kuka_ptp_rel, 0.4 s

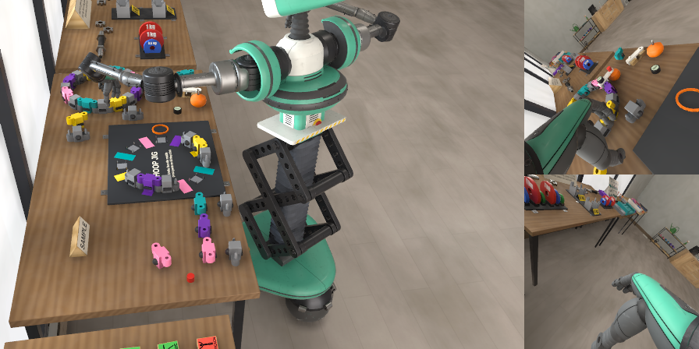R joints 121 95 -104 125 -114 76 -127, 445 -396 226, 0 1 -100, 93 -36 -1, 96, tips 15 -12 123, 21 106 124, 4 106 125, -13 107 122, -28 104 102. L joints 95 75 -97 67 129 -65 -71, 522 472 121, 1 -1 -100, -61 79 -1, 52, tips 15 -13 124, 24 -80 125, 7 -80 125, -10 -40 66, -21 -39 59. Torso joints 250. Base. Camera -1117 1289 1187, 55 -56 -62, -67 -74 8

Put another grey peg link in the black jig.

R: PTP_REL {A1 -0.01, A2 0.00, A3 -0.01, A4 -0.06, A5 0.01, A6 -0.04, A7 -0.04}
L: PTP_REL {A1 -4.86, A2 -2.82, A3 3.30, A4 -19.79, A5 2.77, A6 0.53, A7 -0.18}
